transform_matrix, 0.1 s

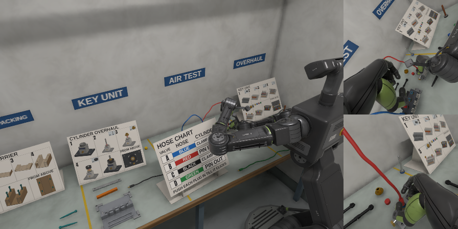R 579 53 82, 70 29 -65, 41 -91 4, 12, tips 18 28 106, 17 66 108, 6 44 74, -10 40 66, -22 39 60. L 466 177 261, 19 -5 -98, -69 70 -17, 12, tips 17 -28 106, 17 -67 108, 6 -43 74, -10 -40 66, -21 -39 60. Base. Camera -415 1080 1055, 74 -42 -52, -51 -86 -5
right matrix: 0.584 0.407 0.702 0.579 0.293 -0.912 0.286 0.053 0.757 0.038 -0.652 0.082; gripper: 0.012; thumb: 0.018 0.028 0.106; index: 0.017 0.066 0.108; middle: 0.006 0.044 0.074; ring: -0.010 0.040 0.066; little: -0.022 0.039 0.060
left matrix: -0.694 -0.694 0.189 0.466 -0.713 0.700 -0.049 0.177 -0.098 -0.169 -0.981 0.261; gripper: 0.012; thumb: 0.017 -0.028 0.106; index: 0.017 -0.067 0.108; middle: 0.006 -0.043 0.074; ring: -0.010 -0.040 0.066; little: -0.021 -0.039 0.060
base: 0.000 0.000 0.000

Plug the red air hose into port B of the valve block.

right matrix: 0.584 0.407 0.702 0.579 0.293 -0.912 0.286 0.053 0.757 0.039 -0.652 0.082; gripper: 0.005; thumb: 0.018 0.033 0.106; index: 0.018 0.062 0.108; little: -0.021 0.039 0.060
left index: 0.017 -0.066 0.108; middle: 0.006 -0.043 0.075
